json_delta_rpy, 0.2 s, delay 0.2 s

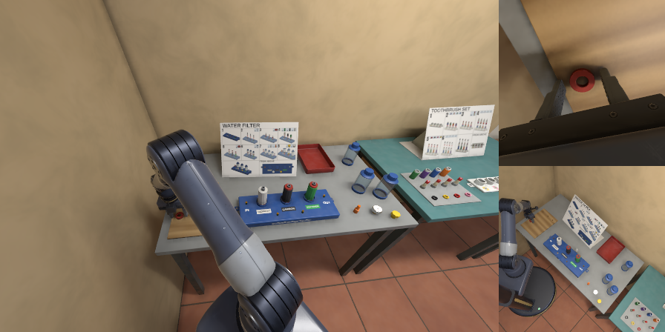R 571 60 14, -1 0 -100, -53 -85 0, 54. Base. Camera 7 101 731, 58 -47 -67, -63 -78 0

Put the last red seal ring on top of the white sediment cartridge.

{"arm": {"position": {"x": 0.3, "y": -0.3, "z": 0.1}, "grip": 0.00}}
